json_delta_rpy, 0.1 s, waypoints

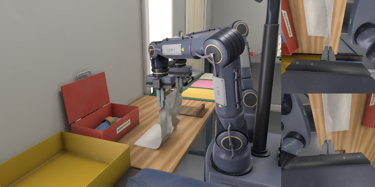R 347 -58 211, -2 -1 -100, 100 0 -2, 2. L 346 169 213, -3 0 -100, -100 0 3, 2. Camera -61 1112 560, 45 -85 -28, -89 -46 -4

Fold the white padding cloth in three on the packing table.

{"right": {"position": {"x": -15.5, "y": -0.8, "z": -11.6}, "rotation": {"roll": 0.0, "pitch": 1.6, "yaw": 0.0}}, "left": {"position": {"x": -15.5, "y": 0.2, "z": -11.6}, "rotation": {"roll": 0.0, "pitch": 0.4, "yaw": 0.0}, "grip": 0.00}}
